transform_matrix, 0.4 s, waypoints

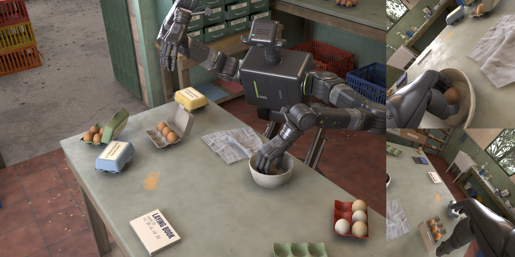R 522 -212 328, 0 0 -100, 100 1 0, 96, tips 15 -10 124, 21 104 125, 4 104 125, -12 104 122, -28 103 103. L 622 188 29, 0 0 -100, -71 71 0, 37, tips 15 -19 124, 21 -72 125, 4 -71 125, -12 -66 122, -27 -68 110. Camera 1728 624 944, -71 -47 -53, -51 85 -8
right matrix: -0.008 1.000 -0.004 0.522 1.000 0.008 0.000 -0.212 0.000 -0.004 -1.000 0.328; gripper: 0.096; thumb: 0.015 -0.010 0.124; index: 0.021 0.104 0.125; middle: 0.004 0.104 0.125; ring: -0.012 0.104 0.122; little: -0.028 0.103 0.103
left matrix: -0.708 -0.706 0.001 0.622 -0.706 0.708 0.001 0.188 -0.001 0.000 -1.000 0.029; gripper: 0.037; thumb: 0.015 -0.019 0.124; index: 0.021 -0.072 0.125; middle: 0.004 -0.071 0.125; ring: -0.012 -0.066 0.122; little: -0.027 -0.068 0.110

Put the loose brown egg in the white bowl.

right matrix: -0.120 0.993 -0.001 0.526 0.993 0.120 0.000 -0.189 0.000 -0.001 -1.000 0.307; gripper: 0.062; thumb: 0.015 0.010 0.124; index: 0.021 0.084 0.126; middle: 0.004 0.084 0.125; ring: -0.012 0.084 0.122; little: -0.027 0.091 0.108
left matrix: -0.708 -0.706 0.001 0.622 -0.706 0.708 0.000 0.188 -0.001 0.000 -1.000 0.038; gripper: 0.043; thumb: 0.015 -0.016 0.124; index: 0.021 -0.075 0.125; middle: 0.004 -0.074 0.125; ring: -0.012 -0.069 0.122; little: -0.027 -0.072 0.110
